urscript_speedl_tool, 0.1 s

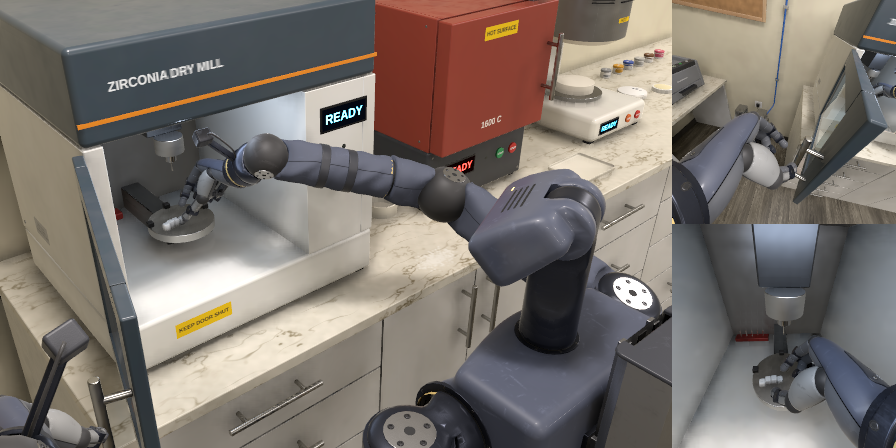R -274 599 1105, -59 80 -9, -31 -12 94, 16, tips 15 25 124, 15 68 125, 6 43 74, -10 40 66, -22 39 60. L -250 502 481, 29 71 64, 91 0 -41, 15, tips 15 -26 124, 15 -67 125, 6 -44 74, -10 -40 66, -21 -39 60. Camera 1705, 0 50 87, 100 0 0

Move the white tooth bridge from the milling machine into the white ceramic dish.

speedl(in_tool([0.000, 0.000, 0.000, 0.00, 0.00, 0.00]), a=5) # right
rq_move(213) # right
set_thumb([0.000, 0.000, 0.000]) # right
set_index([0.000, 0.000, 0.000]) # right
set_middle([0.000, 0.000, 0.000]) # right
set_ring([0.000, 0.000, 0.000]) # right
set_little([0.000, 0.000, 0.000]) # right
speedl(in_tool([0.001, -0.001, -0.053, 0.00, 0.00, 0.00]), a=5) # left
rq_move(216) # left
set_thumb([0.000, 0.000, 0.000]) # left
set_index([0.000, 0.000, 0.000]) # left
set_middle([0.000, 0.000, 0.000]) # left
set_ring([0.000, 0.000, 0.000]) # left
set_little([0.000, 0.000, 0.000]) # left
